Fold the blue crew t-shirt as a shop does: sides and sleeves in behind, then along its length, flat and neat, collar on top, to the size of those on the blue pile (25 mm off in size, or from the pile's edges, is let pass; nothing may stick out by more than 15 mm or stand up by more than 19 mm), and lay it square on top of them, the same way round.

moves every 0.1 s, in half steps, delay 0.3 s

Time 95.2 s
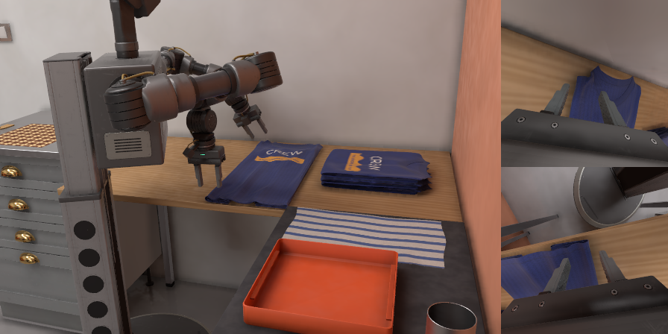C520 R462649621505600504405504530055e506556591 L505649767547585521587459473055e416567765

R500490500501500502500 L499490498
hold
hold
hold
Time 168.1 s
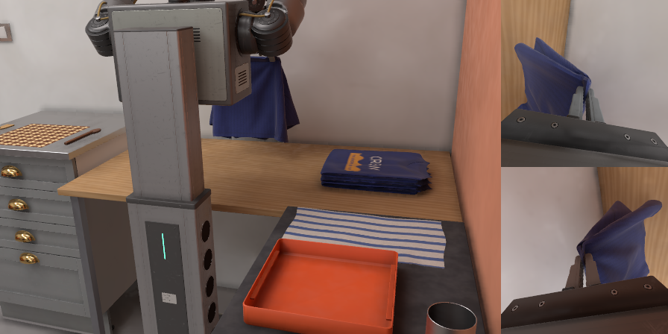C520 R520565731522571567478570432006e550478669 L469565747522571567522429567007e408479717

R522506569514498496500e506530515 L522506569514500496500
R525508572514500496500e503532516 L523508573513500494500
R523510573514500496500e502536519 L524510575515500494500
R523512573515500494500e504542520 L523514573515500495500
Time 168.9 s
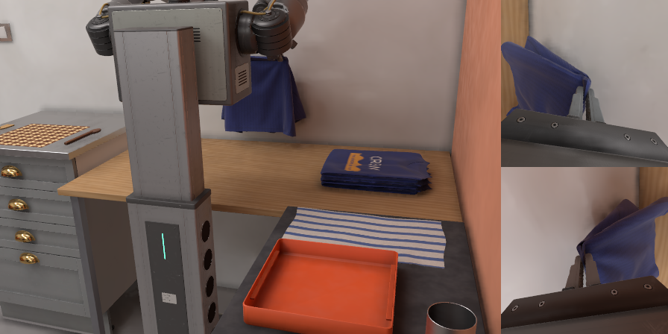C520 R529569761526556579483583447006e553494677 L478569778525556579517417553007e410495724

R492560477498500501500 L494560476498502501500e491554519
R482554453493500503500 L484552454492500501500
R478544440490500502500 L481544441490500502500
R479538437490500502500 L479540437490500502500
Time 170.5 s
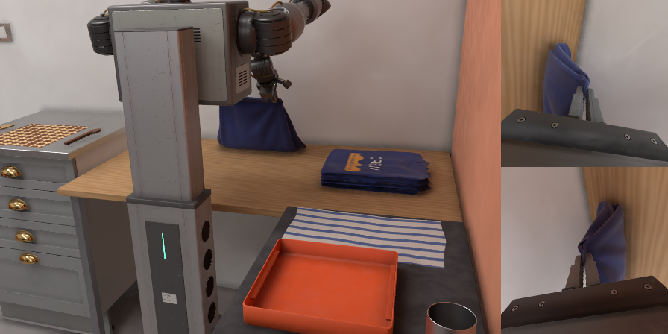C520 R520607733522569569479572434006e550516685 L469606749523569569521428566007e417516729

R485556452488500503500 L485556452488498503500
R484558453488500503500 L484556453488498503500
R484558454487500506500 L484556453489500505500
R484556454487500506500e495538502 L484556454487500506500
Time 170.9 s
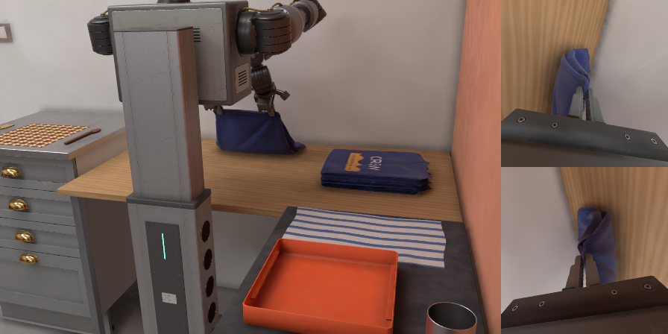C520 R517618722521575563477566429006e547523687 L466618739521575563523434571007e421523728

R486558454486500504500 L487560455486500504500
R486558454488500503500 L487560455486500504500
R485558456488500503500 L483560457486500504500
R486558458488500503500 L486558458488500503500
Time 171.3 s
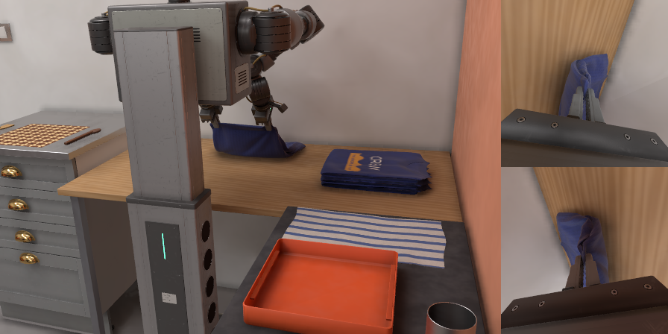C520 R514630713518581556475559423006e546532688 L463630729518580557525440576007e424532727

R487558460486500504500e510558487 L487558460488500503500
R488552462489500505500e520562480 L488552462489500505500
R492546466491500504500e516552482 L489544465491500504500
R492538471493500503500e510540487 L492536471493500503500
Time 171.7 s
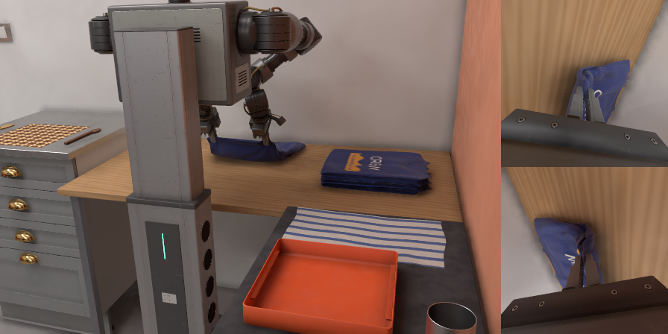C520 R511642704516586549474552419006e544543688 L460642720516586549526448582007e423543727

R492530477495500502500e503528492 L492530477494500501500e480540498
R492522482495500502500e505524491 L494522481494500501500e471540499
R494516487e507522490 L494518485e478532499
R498510490e506516493 Le488516499
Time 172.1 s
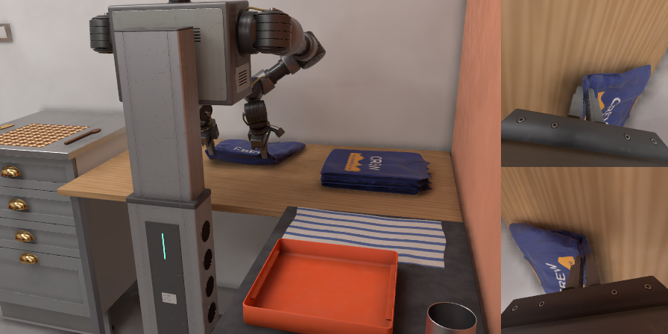C520 R509652697514589543473545415006e547554684 L457652713513589543527455585007e423551725

Re503506497 L499502498
hold
hold
hold
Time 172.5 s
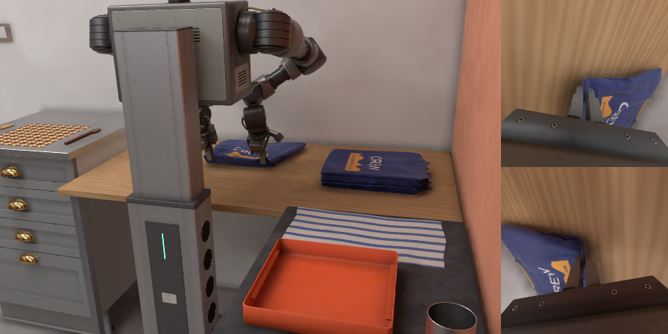C520 R508656694513590541472543414006e548558683 L456656710513590541528457586007e418558725

hold
hold
L500500500
hold
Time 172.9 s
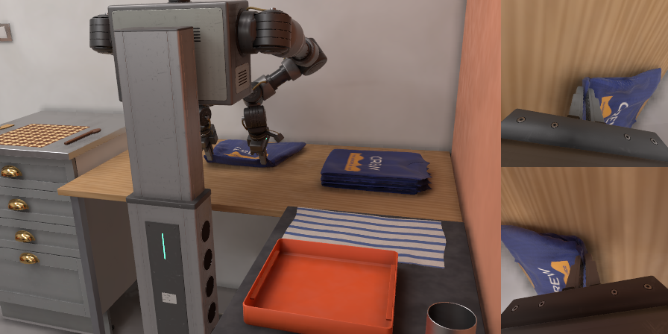C520 R508656694513590541472543414006e548558683 L456656710513590541528457586007e418558725

hold
hold
hold
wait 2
R500500500500500500513 L500500500500500500513
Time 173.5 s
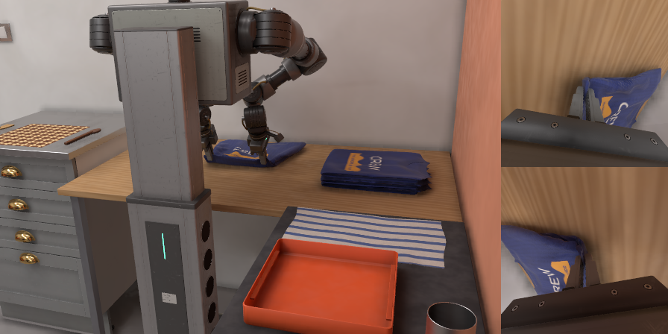C520 R508656694513590541472543414006e548558683 L456656710513590541528457586007e418558725

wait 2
L499500498
R500500500498500501518 L499500498500500500517
hold
L500500500
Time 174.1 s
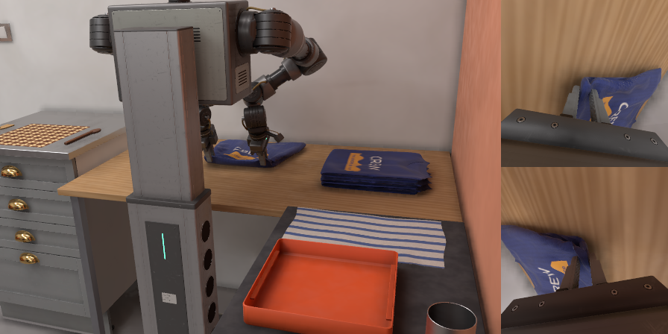C520 R508656694513590541472543414019e548558683 L456656710513590541528457586020e418558725

hold
R499496498500500500509 L500498500498500501509
R498490496 L498490496
R498482496 L498482495
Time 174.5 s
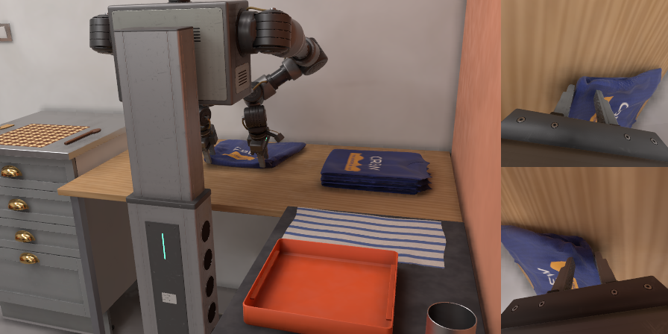C520 R508656694513591540472542414037e549558682 L456656710513590541528457586037e418558725

R498476495498500501500 L499476494498500501500
R498468496 L498468496
R500460500496502502500 L500460500496498500500
R504454505493506503500 L499454507493496499500
